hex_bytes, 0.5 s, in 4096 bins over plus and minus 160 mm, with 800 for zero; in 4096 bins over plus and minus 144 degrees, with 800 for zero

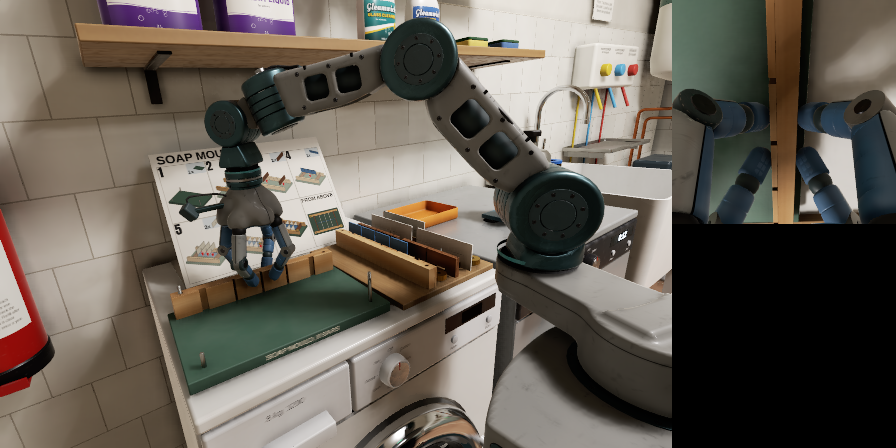R -158 267 587, 1 100 2, 23 -2 97, 35, tips 0 -27 156, 27 0 157, 0 27 157, -27 0 157. Base. Camera 327, -2 30 95, 100 7 0

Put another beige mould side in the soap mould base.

80280279F801800802B4A8007E180682380080080081D7FF7E1800801800800800
